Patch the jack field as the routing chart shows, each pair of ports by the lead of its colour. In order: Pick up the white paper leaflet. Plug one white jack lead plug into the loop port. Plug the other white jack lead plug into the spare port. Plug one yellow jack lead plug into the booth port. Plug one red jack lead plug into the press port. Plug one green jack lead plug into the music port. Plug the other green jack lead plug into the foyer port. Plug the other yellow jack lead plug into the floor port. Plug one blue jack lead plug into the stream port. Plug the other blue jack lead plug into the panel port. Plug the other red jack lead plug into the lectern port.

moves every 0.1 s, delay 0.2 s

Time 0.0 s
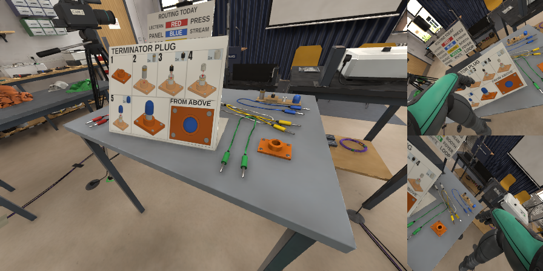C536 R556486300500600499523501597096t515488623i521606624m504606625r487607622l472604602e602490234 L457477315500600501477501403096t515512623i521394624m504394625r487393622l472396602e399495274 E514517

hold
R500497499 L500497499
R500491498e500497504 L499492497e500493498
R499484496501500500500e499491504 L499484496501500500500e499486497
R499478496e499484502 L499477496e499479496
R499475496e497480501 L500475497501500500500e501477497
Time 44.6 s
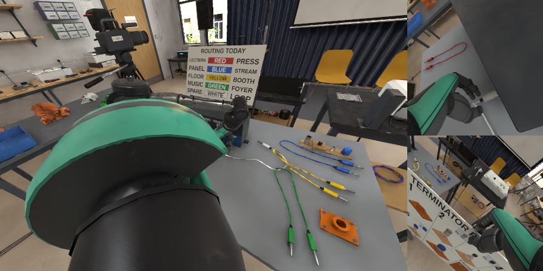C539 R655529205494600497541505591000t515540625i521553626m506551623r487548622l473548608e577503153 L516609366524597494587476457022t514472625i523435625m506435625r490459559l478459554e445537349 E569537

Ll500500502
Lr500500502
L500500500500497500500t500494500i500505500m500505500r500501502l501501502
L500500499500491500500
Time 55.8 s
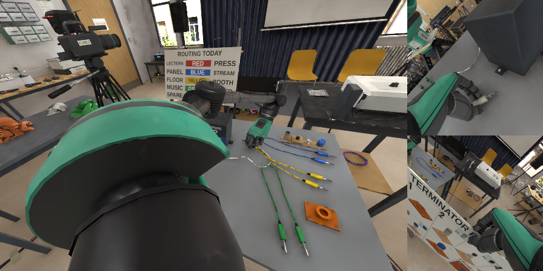C539 R655529205494600497541505591000t516540625i521553626m505551623r488548622l473548608e577503153 L549617375498600503571499570011t515467625i523442625m507441625r490460566l479461559e500546354 E569537

L499500500t502481493i498511496m500509496r500500497l501499497
hold
Rt499533483i497477489m500491494 Lr500500497l500500498
Lr500500497l500500498
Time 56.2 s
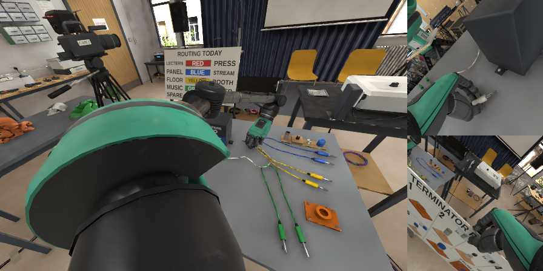C539 R655529205494600497541505591000t516540625i521553626m505551623r488548622l473548608e577503153 L549617375498600503572499570010t515466624i523442625m506441625r491460561l479461555e500546354 E569537

hold
Ri497478490m499490494 L500500500
Lr499499498l500499499
hold
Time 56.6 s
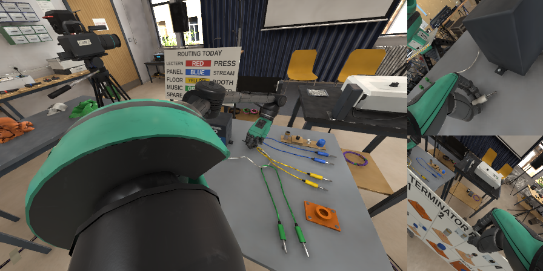C539 R655529204494600497541505591000t516540625i522552626m506551623r488548622l473548608e577503153 L549617375498600503571499570010t515466624i523442625m507441625r491460558l479460553e500546354 E569537

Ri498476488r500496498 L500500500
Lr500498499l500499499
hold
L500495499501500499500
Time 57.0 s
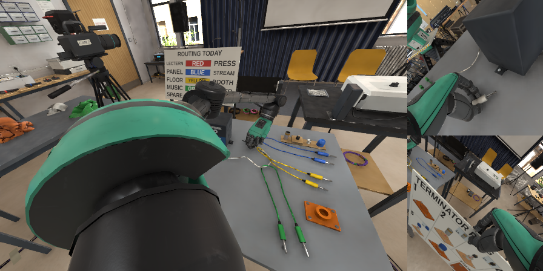C539 R655529204494600497541505591000t516540625i521553626m505550623r488547621l473548608e577503153 L549617375498600503571499570010t515466624i523442625m507441625r490459557l479459552e500546354 E569537

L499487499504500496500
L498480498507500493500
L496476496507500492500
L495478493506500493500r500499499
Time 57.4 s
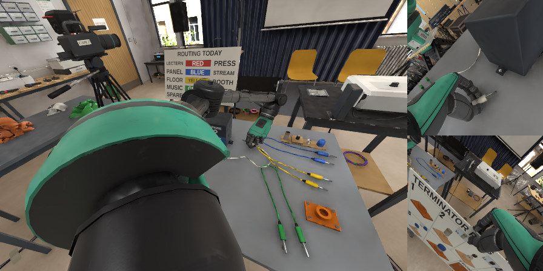C539 R655529204493600497541505591000t516540625i521552626m505550623r487547621l473548608e577503153 L549614375502600507571494570002t516461623i523445624m506443624r490458556l478459551e494544356 E569537

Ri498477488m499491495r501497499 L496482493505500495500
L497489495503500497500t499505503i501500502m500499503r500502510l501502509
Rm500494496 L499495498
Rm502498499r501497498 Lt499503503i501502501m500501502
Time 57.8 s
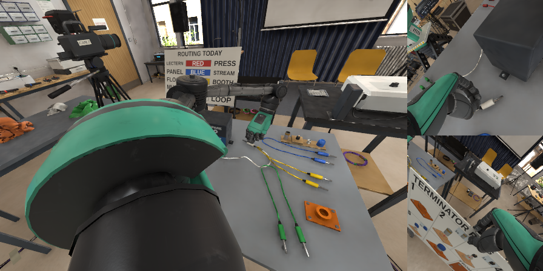C539 R655529205494600497541505591000t516540625i521553626m503550623r487547622l473548608e577503153 L548606373511598516570481568000t516455621i522447624m506447622r490457556l478459551e485541357 E569537

L500500500500500500500t500502501i501500500m500498501
Rm502495498 L503499500501501499500t500508500i500491500m500491500
Rm501493496r501495497 L507498500502503498500t500514500i500485501m500486500
L510498500503504497500t500514500i500485500m500487500
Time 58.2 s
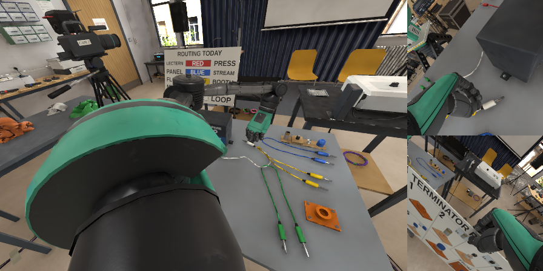C539 R655529205494600497541505591000t515540624i521553626m503551623r488548622l473548608e577503153 L548605372511598516570480568000t515460624i524447625m506446625r490459566l479461560e485541357 E569537

L509498500503504497500
L506499500
Rm502495497r501496498 Li500499500
hold
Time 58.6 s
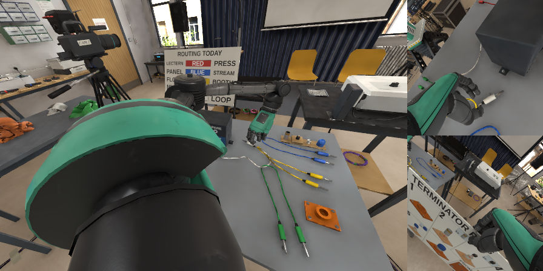C539 R655529204494600497541505591000t516540625i521553626m503551623r488548621l473548608e577503153 L552604373516597519573475564029t515475624i524431625m506431625r490459566l479461560e486540357 E569537

hold
Rt498533483m500492496 L499502501498500502500t500499500i500501500m500501500
L498505502496500505500t500497500
L498509504494500507500t501491498i499504499m500504499r500500498l500500498
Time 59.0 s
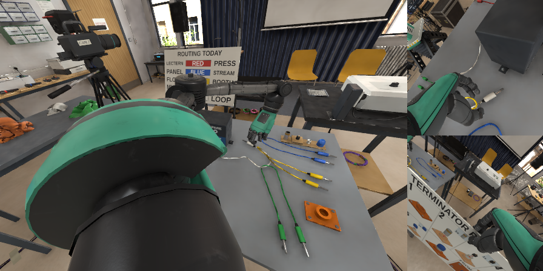C539 R655529204494600497541505591000t516540625i521553626m504551623r488548622l473548608e577503153 L553604373516597519573475564030t515476624i524431625m506431625r490459566l479461560e487541357 E569537

Rm502495497 L498511506493499508500t500498500i500501500m500501500r500501500l500500499
L497513506492499509500t501493498i500504499m500504499r500500499l500500499
L497513505492500508500t500503501i500500501m500500501r500500501l500500501
Rm501492496 L498515503495500506500t500497500i500502500m500502500l500501500
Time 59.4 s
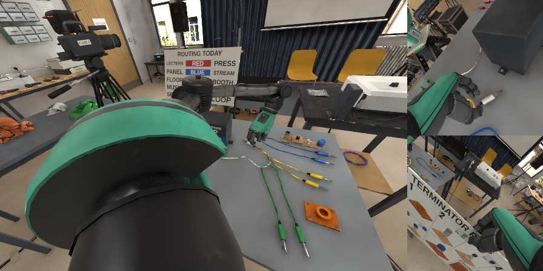C539 R655529204494600497541505591000t515540625i521553626m504551623r488548622l473548608e577503153 L551608374506599510574489566022t515470624i523433625m506434625r490460565l479461559e495543355 E569537

L498517502498500503500t499504501i500499500m500498500l500500501
L499515501i500499500m500499500
Rm500491494r501496498 L499511500500500500500
L500505500
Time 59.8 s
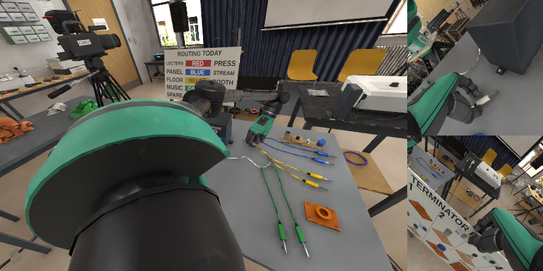C539 R655529204494600497541505591000t515540625i521553626m505551623r488548622l473548608e577503153 L550615375498600504575499567021t515470624i523434625m506434625r490460566l479461559e501547354 E569537

hold
Rm499490494
hold
hold
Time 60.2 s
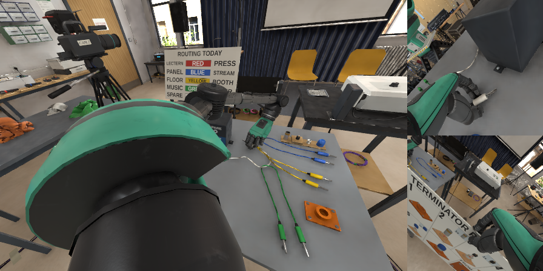C539 R655529204494600497541505591000t515540625i521553626m506551623r488548622l473548608e577503153 L551617375498600504575499567024t515472624i523433625m506434625r490460566l479461560e501547354 E569537

Rm500491495 L499501501t500496500i500505500m500504500
hold
L499500501t500496500i500505500m500504500
L499500501t500497501i500506500m500504501
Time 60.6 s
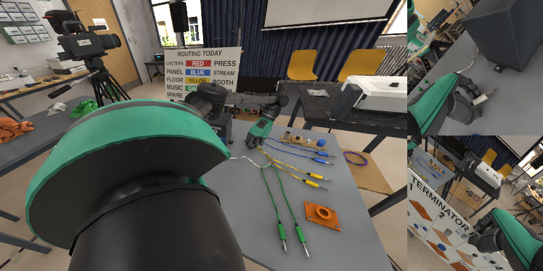C539 R655529205494600497541505591000t515540625i521553626m506551623r488548622l473548608e577503153 L550617375498600504575499567020t515471624i524435626m506435625r490460566l479461560e501547354 E569537

Lt500497501i500506500m500504501
Lt500496500i500506500m500505500
Lt500500499i500501499m500506499
Lt501493498i499504499m500502499
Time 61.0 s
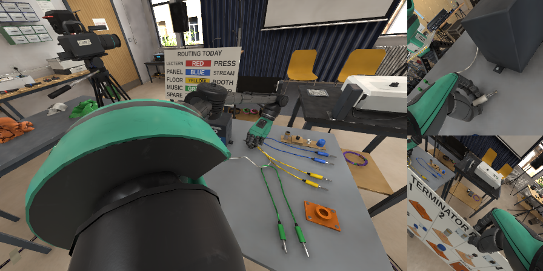C539 R655529205494600497541505591000t515540625i521553626m506551623r488548622l473548608e577503153 L550617375498600504575499567013t515468625i524441626m506440626r490460566l479461560e501547354 E569537

Lt501484495i499506497m500504497r500500498l500500498
Lt502477492i498510496m499507496r500500497l501500497
Lt502477492i498510496m499508496
Li498511496m499509496r500500497l501499497
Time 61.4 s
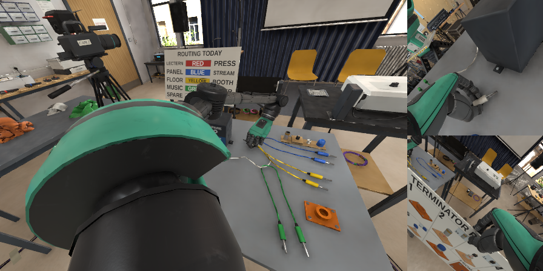C539 R655529204494600497541505591000t515540625i521553626m506551623r488548622l473548608e577503153 L550617375498600504575499567010t515467624i524442625m507441625r490460565l478461559e501547354 E569537

Lr500500497
L499495500502499498500l500500498
Rt499533483 L498485499505498494500r500500497l500500498
L497478497509494491500
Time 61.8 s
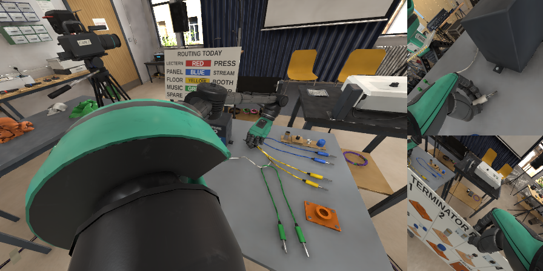C539 R655529205494600497541505591000t515540625i521553626m506551623r488548622l473548608e577503153 L550617375499600504574498567010t514466624i524442625m506441625r490460561l479460555e500547354 E569537

L496479495511486490500r500499497l500499498
L496484494510481491500
L498488495509480492500
L499491495507483495500r499499499l500499498
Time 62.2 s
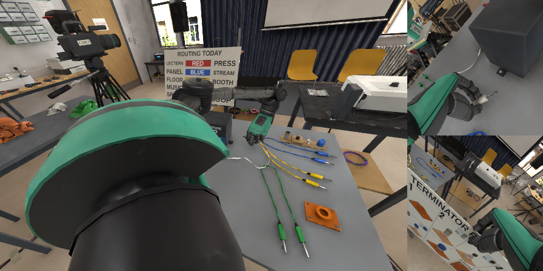C539 R655529204494600497541505591000t516540625i521553626m506551623r488548622l473548608e577503153 L550609375509598518564481574009t514466624i524442625m506441625r490459558l479459553e486543357 E569537

L499494496504486497500
L499496498502491498500
Lt503479492r500499499
L499499500500499500500
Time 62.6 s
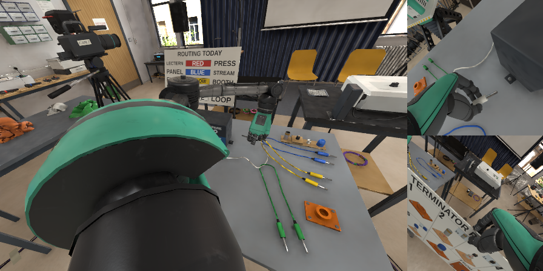C539 R655529204494600497541505591000t516540625i521553626m506551623r488548622l473548608e577503153 L549606373510595528544470585009t514466624i524442625m506441625r490458557l478458551e480541357 E569537

hold
hold
hold
B498494507
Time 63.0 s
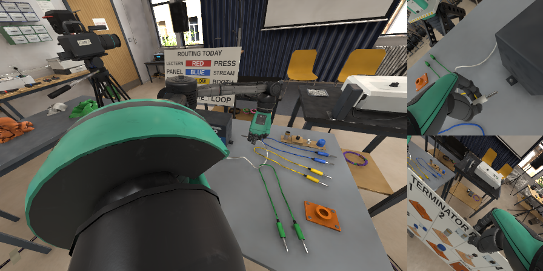C539 R655529204494600497541505591000t516540625i521553626m506551623r488548622l473548608e577503153 L549606373510595529542470585009t514466624i524442625m506441625r490458556l478458551e480541357 E569537

B495483520
L499499498 B491470535
B489462544
B487458548
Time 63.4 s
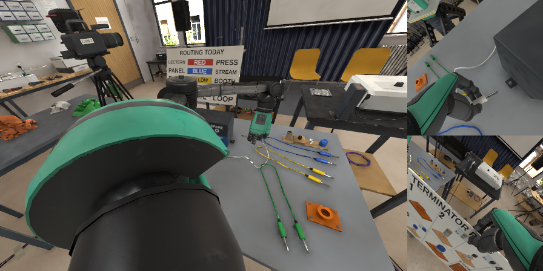C539 R655528205494600497541506591000t516540625i521553626m506551623r488548622l473548608e578503151 L549606373510595528542470586009t514466624i524442625m506441625r490458556l478458551e478541354 E569537

B488460547
Rt500533483i498477489 B490467539
B494478526
hold
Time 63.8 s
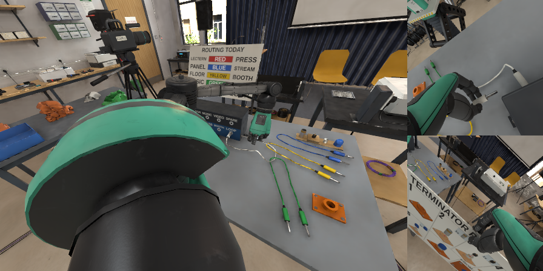C539 R655529204494600498541505591000t516540625i521553626m506551623r488548622l473548608e578503154 L549605374510595529542469585009t515466624i524442625m506441625r490458556l478458551e479541357 E569537

hold
hold
hold
hold
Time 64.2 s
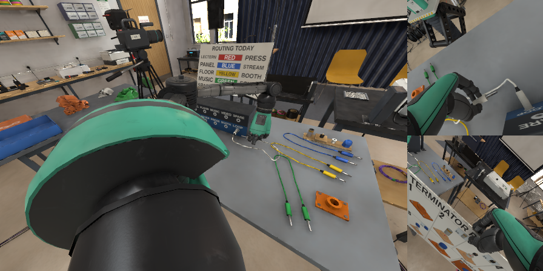C539 R655529204493600497541505591000t516540625i521553626m506551623r488548621l473548608e577503153 L549606373510595529542470585009t515466624i524442625m506441625r490458556l478458551e479541357 E569537

hold
hold
hold
hold
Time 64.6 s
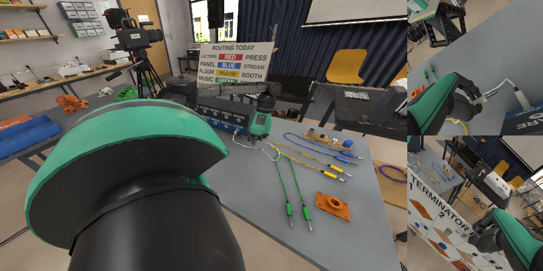C539 R655529204494600497541505591000t516540625i521553626m506551623r488548621l473548608e577503153 L549606373510595529542470585009t515466624i524442625m506441625r490458556l478458551e480541358 E569537

hold
L499497498501494499500
L499494496502486499500
L499492495503478499500
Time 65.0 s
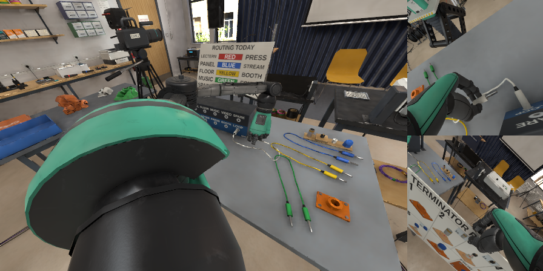C539 R655529205494600497541505591000t516540625i521553626m506551623r488548621l473548608e577503153 L549606373510595529542470586009t515466624i524442625m506441625r490458556l478458551e479541357 E569537

L498491495502473500500
L498490495502469500500
L498490494502465500500
L499490494502463500500
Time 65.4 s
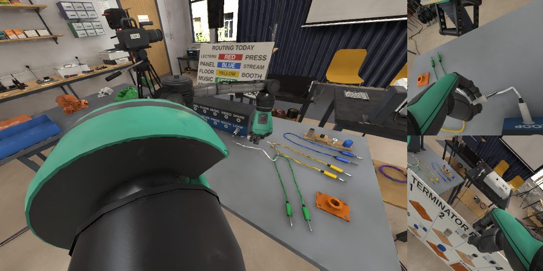C539 R655529204494600497541505591000t516540625i521553626m506551623r488548621l473548608e577503153 L548603372500594533513467593009t515466624i524442625m506441625r490458556l478458551e475540357 E569537

L499490494502463500500
L498491494502463500500t504479493i497512496r500499500
L497492495502463500500
L497492496501462501500
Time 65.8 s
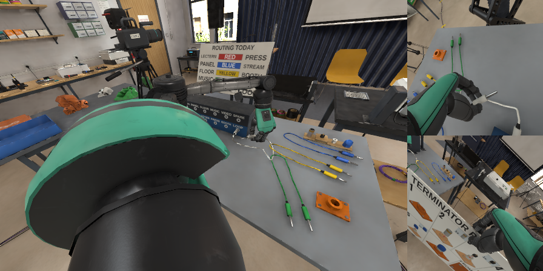C539 R655529204494600497541505591000t516540625i521553626m506551623r488548621l473548608e577503153 L547599369483593532466464587009t515466624i524442625m506441625r490458556l478458551e469539357 E569537

L497492496501462501500
L496492497501463501500
L495492498501463501500
L495492498501463501500
